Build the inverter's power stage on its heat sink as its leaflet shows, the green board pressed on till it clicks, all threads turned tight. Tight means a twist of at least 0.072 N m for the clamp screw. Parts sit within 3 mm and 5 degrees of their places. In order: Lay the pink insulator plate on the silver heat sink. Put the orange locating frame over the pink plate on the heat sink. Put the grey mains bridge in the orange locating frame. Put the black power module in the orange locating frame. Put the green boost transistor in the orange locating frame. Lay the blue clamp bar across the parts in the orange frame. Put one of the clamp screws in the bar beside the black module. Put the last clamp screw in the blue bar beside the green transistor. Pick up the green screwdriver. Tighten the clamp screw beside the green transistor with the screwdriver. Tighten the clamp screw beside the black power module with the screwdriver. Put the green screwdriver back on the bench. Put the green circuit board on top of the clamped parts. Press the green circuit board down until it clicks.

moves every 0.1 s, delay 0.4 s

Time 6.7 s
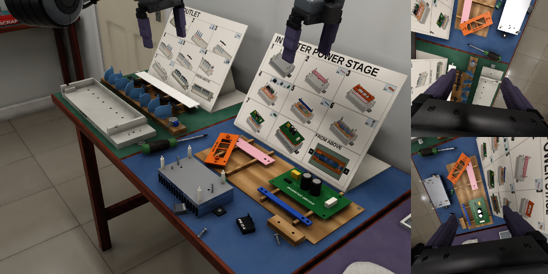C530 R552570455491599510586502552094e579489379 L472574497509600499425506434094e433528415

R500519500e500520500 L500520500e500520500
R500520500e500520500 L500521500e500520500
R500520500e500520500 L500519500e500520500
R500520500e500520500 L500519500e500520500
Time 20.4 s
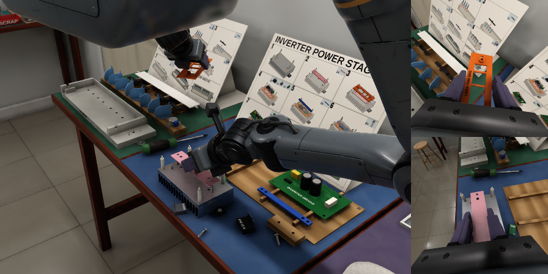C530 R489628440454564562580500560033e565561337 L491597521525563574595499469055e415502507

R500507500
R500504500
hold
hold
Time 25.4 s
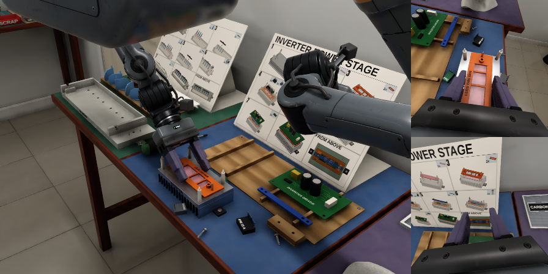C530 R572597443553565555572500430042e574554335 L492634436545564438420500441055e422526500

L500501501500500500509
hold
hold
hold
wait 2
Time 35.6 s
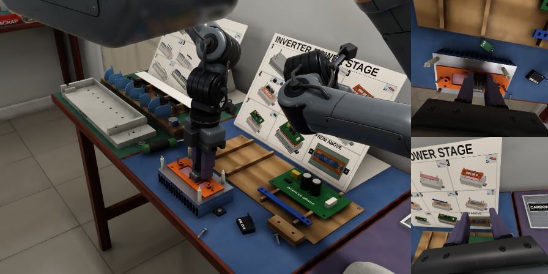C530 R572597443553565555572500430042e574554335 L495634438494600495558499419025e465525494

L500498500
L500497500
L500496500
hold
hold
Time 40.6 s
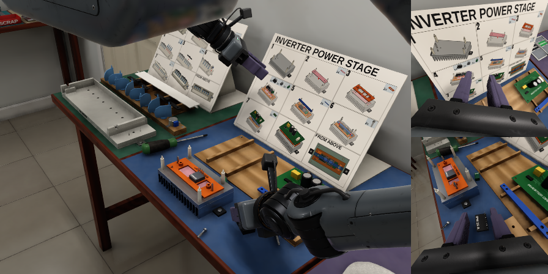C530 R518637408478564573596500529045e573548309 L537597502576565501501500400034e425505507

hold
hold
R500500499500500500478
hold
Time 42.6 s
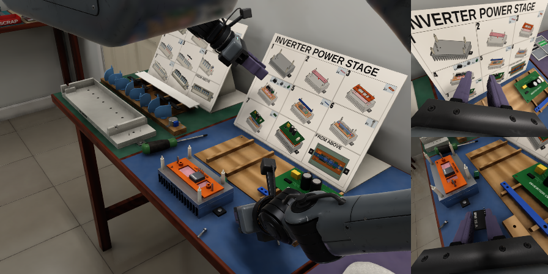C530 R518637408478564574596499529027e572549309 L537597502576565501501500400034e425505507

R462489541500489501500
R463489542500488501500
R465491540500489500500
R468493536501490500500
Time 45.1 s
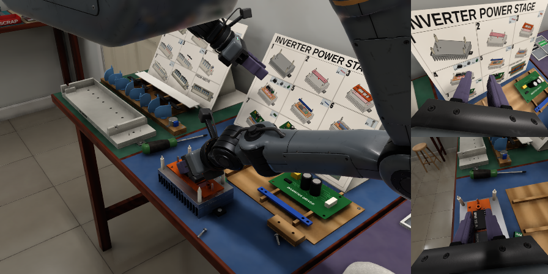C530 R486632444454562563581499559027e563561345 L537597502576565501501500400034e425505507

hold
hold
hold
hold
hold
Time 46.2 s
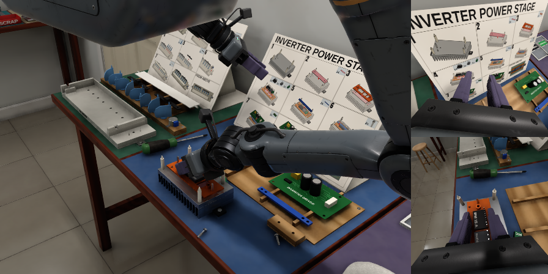C530 R486632444454562563581499559036e563561345 L537597502576565501501500400034e425505507

R517497502474529505512
R519501502473534504500
R520502502474537502500
R521501502476539501500
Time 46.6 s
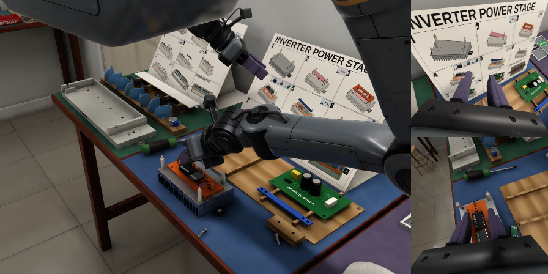C530 R489626444462571560589510545037e565560344 L537597502576565501501500400034e425505507

R521501502478540499500e442520509
R521502501480541496500
R518503499483539494500
R515507500488532494500
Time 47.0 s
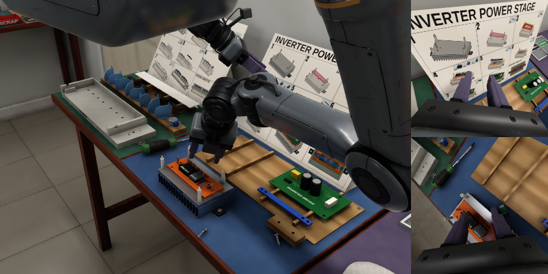C530 R498626445484589542596523487048e555565348 L537597502576565501501500400034e425505507

R511513500492523495500 L501500500500500499500
R507518500495513496500
R501521500498505498500
R500518500
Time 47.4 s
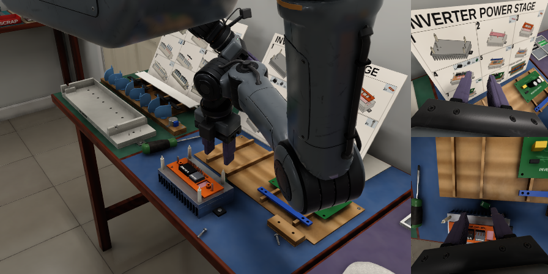C530 R506627445507598518572508431048e533571353 L537597502576565501501500400034e425505507

R501513500
R500506500
hold
hold
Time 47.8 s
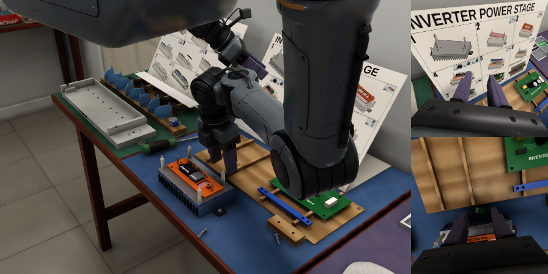C530 R509635445514598510559500420048e533570358 L537597502577564501501500400034e425505507

hold
R500505500
R500511500
R500515500
R500516500
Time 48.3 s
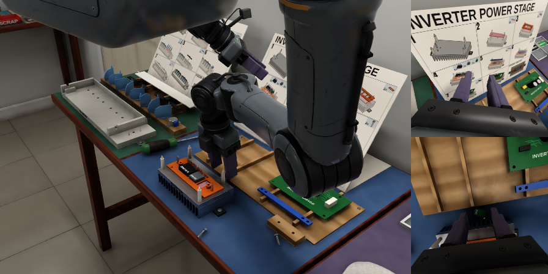C530 R509637445514598511560500420048e534569359 L537597502577564501501500400034e425505507

R500512500
R499508500
R499504500
hold
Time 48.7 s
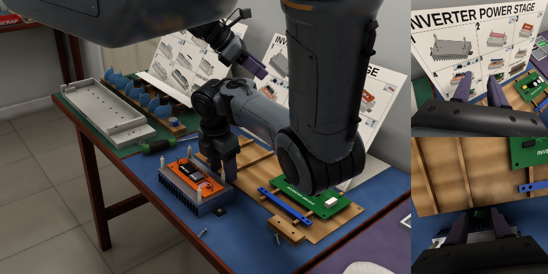C530 R509642445514598510559500420048e535569360 L537597502577564501501500400034e425505507

hold
R501500500500500500476
R500500500
hold
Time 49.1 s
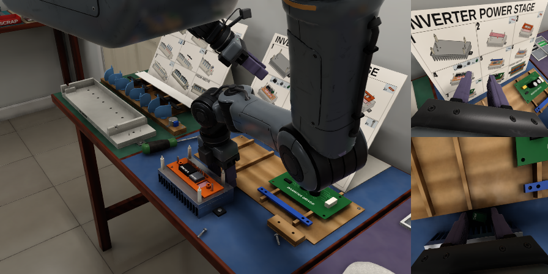C530 R508646445514598511560500420048e536568362 L537597502577564501501500400034e425505507

hold
hold
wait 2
R500500500500500500492
hold
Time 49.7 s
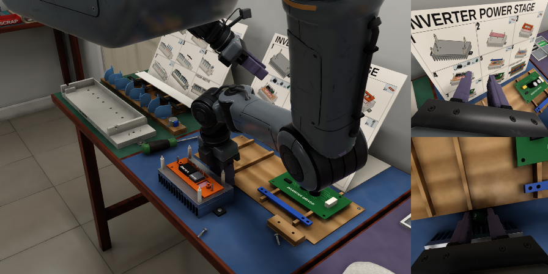C530 R509646445514598511560500420031e536568362 L537597502577564501501500400034e425505507

hold
R500493500
R501485500500499501500
R503480500499494501500
R507480499499487500500
R513486500499475500500
R520496499498464501500
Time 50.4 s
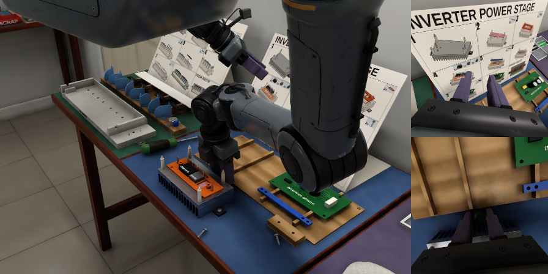C530 R509643446514598511560500420030e536569361 L537597502577564501501500400034e425505507

R525504498499456501500e522495499
R526509498500452501500e534490502
R524510498501455501500e538486504
R521510498502461500500e535486504
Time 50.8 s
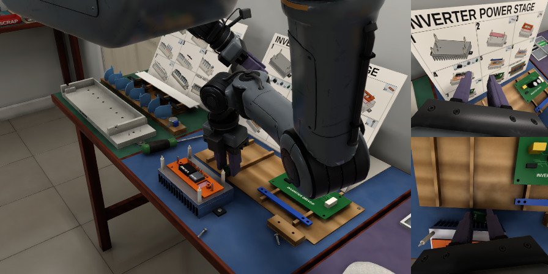C530 R513636445510599513580500440030e536569358 L537597502577564501501500400034e425505507

R514511498502473500500
R508511499501485500500
R502508500500494500500
R500505501500498500500
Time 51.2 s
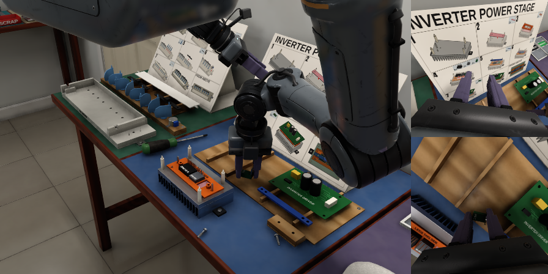C530 R524640444499599516600500505030e549565359 L537597502577564501501500400034e425505507

R500503500
hold
hold
hold
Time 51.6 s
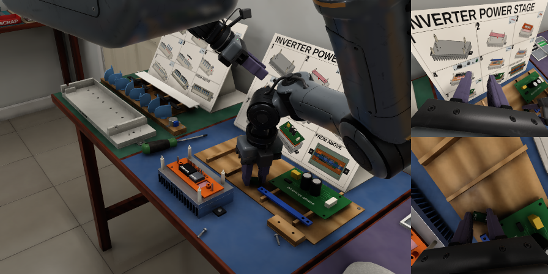C530 R527644444496598517597500525030e557562360 L537597502577564501501500400034e425505507

R499500500500500500512
hold
hold
hold
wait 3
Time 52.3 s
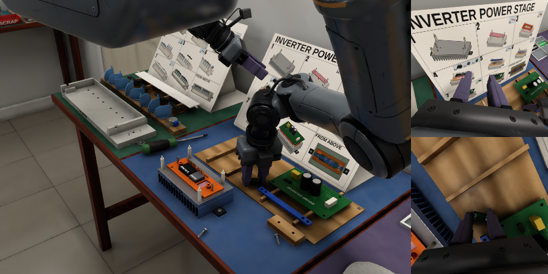C530 R526645444495598517597500526030e557562360 L537597502577564501501500400034e425505507

hold
R501495501503502500500
R501490501506504500500
R501486501514508499500
R500482502521513499500
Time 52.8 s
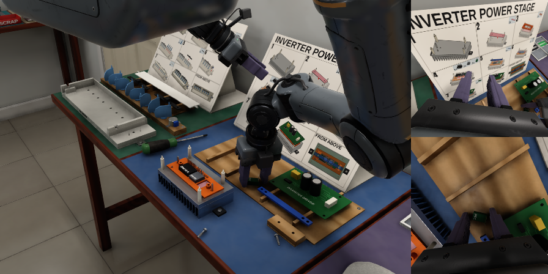C530 R526645444495598517597500526042e557562360 L537597502577564501501500400034e425505507

R499484500522513501500 L500500499
R499488501520510501500
R501490503519510501500
R501491503519510502500
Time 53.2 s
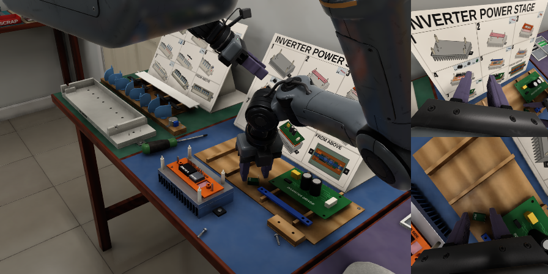C530 R527640445499595532599496516042e560562354 L537597503577564501501500400034e425505507

R500493501520510502500e496502486
R501496500520510502500
R501501500514507501500
R501503501508503500500
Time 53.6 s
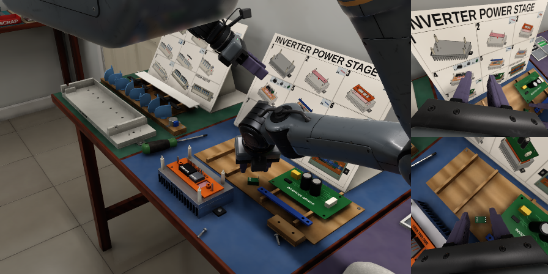C530 R527634446505581558600496498042e568559341 L537597502577564501501500400034e425505507

hold
R501501500
hold
hold
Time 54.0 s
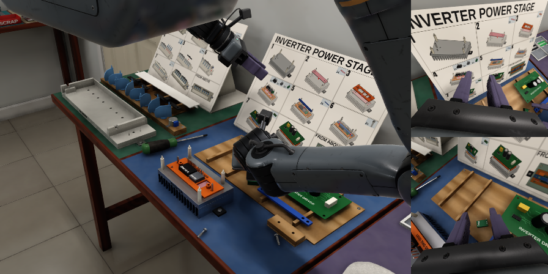C530 R527633445510566574599500486042e565560337 L537597502577564501501500400034e425505507

R500505500
R500511500
R500516500
R500517501
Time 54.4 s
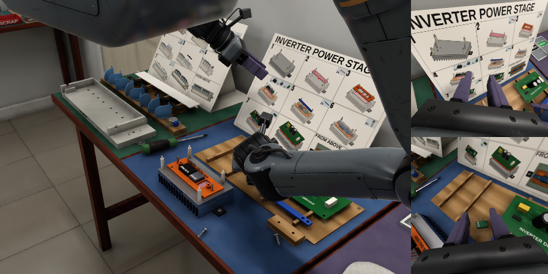C530 R527634446511564576599500486042e564561336 L537597502577564501501500400034e425505507

R499513500
R499508500
hold
hold
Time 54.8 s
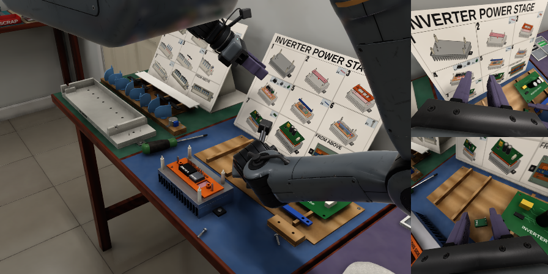C530 R527639446511564576599500486042e563562337 L537597502577564501501500400034e425505507

R501500500500500500481
hold
R500500500
hold
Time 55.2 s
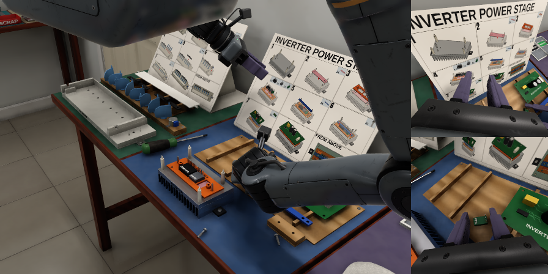C530 R527642446511564576599500485042e561563338 L537597502577564501501500400034e425505507

hold
hold
hold
hold
R500500500500500500495
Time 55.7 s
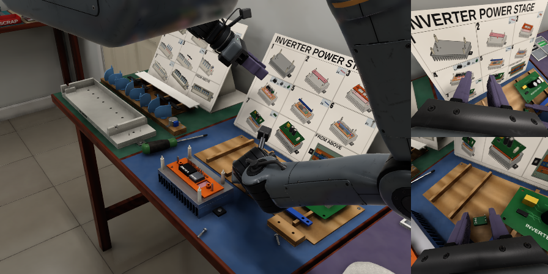C530 R527642446511564576599500485032e561563338 L537597502577564501501500400034e425505507

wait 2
R500493500
R500486500
R501476500
R500468500
R493465497499495500500
R484468494499489500500
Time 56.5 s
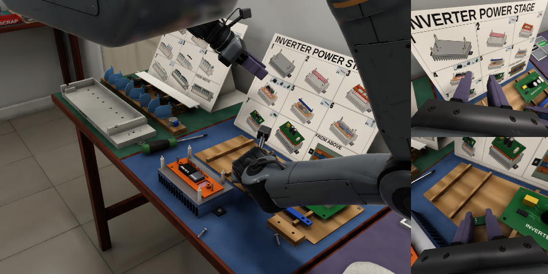C530 R527642446511564576599500485027e561563338 L537597502577564501501500400034e425505507

R471476489499480500500
R457485483498471500500
R449492478499465501500
R449497476501464501500
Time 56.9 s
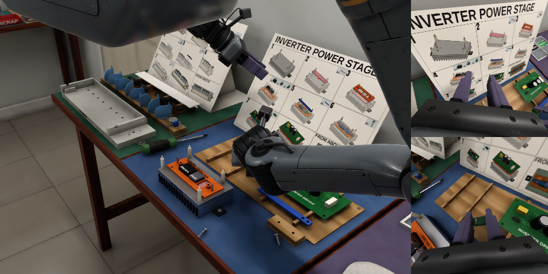C530 R526628445509565576599500488027e567559335 L537597502577564501501500400034e425505507

R458504480501470502500
R470511486501478502500
R483518492501488501500
R493521497
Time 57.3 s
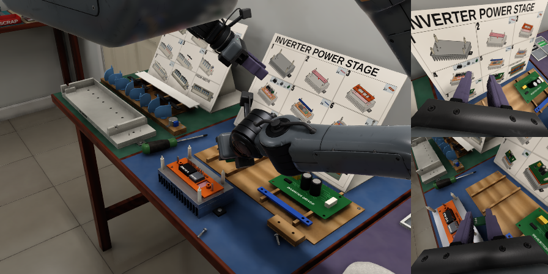C530 R509620439479566573596500528027e575553334 L537597502577564501501500400034e425505507

R498518499500499500500
R500512500
hold
hold
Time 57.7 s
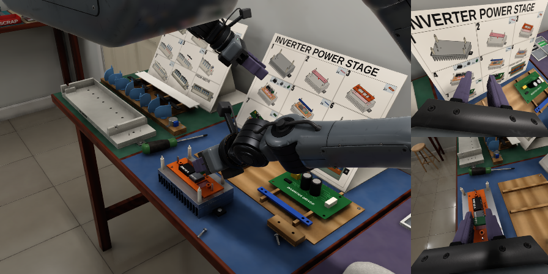C530 R495625432456564563582500558027e577552338 L537597502577564501501500400034e425505507

hold
R501501500
R501502500501499501500
R500504499
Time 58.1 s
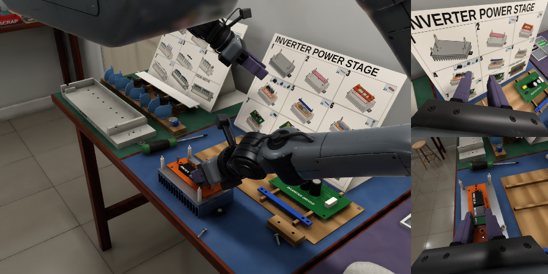C530 R495630432455564562581500558027e575554339 L537597502577564501501500400034e425505507

R500506499
R499506500
R500504500
R500502500
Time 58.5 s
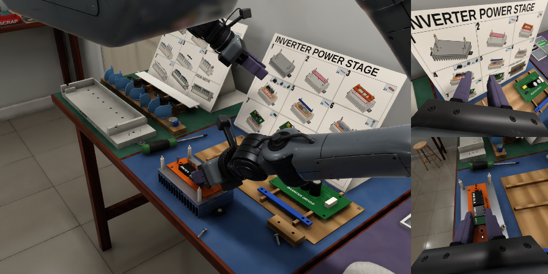C530 R495631432454563563581500559027e575554339 L537597502577564501501500400034e425505507

hold
hold
R500501500500500500510
R500501500500500500509
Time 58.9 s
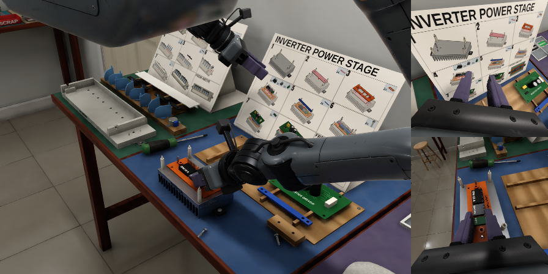C530 R495633432454563563581500559027e574554339 L537597502577564501501500400034e425505507

hold
hold
hold
hold
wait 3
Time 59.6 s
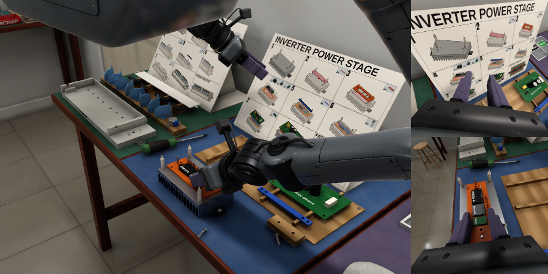C530 R495633432454562563581500559036e574554339 L537597502577564501501500400034e425505507

hold
R500495499
R501486499
R503476499
R507471498500500500497
R519477493
R531488486
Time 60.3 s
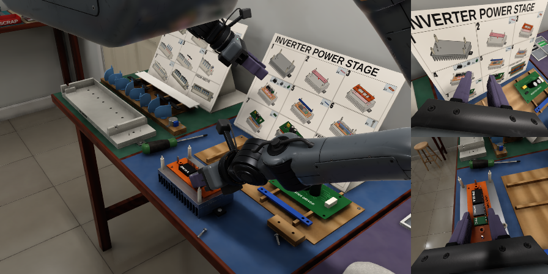C530 R495633432454563563581500559036e574554339 L537597502577564501501500400034e425505507

R544500481
R552508477499500500497
R555512476
R554512477
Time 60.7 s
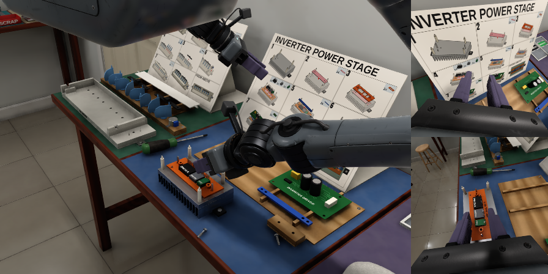C530 R499621430454563563581500559033e580549335 L537597502577564501501500400034e425505507

R554512477500499500500
R553512477
R546514480
R534515485
